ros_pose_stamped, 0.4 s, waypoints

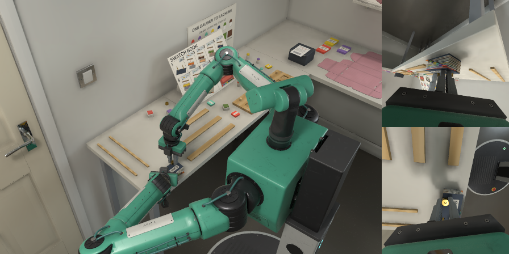R 489 29 853, 0 1 -100, -99 -16 0, 16. L 464 99 854, 42 -67 -61, 85 53 -1, 4. Base. Camera -232 839 2055, 45 -58 -68, -79 -61 0
right_pose: {position: {x: 0.4892, y: 0.0289, z: 0.8534}, orientation: {x: -0.762, y: 0.648, z: 0.003, w: 0.001}}
right_gripper: {position: 0.0161}
left_pose: {position: {x: 0.4642, y: 0.0994, z: 0.8537}, orientation: {x: 0.432, y: 0.786, z: -0.215, w: 0.385}}
left_gripper: {position: 0.0035}
base: {forward: 0.0000, left: 0.0000, turn_left: 0.000}

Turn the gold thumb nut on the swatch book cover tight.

right_pose: {position: {x: 0.4894, y: 0.0291, z: 0.8517}, orientation: {x: -0.763, y: 0.646, z: 0.004, w: 0.000}}
right_gripper: {position: 0.0275}
left_pose: {position: {x: 0.4638, y: 0.0998, z: 0.8511}, orientation: {x: 0.431, y: 0.790, z: -0.213, w: 0.381}}
left_gripper: {position: 0.0068}
base: {forward: 0.0006, left: 0.0000, turn_left: 0.000}
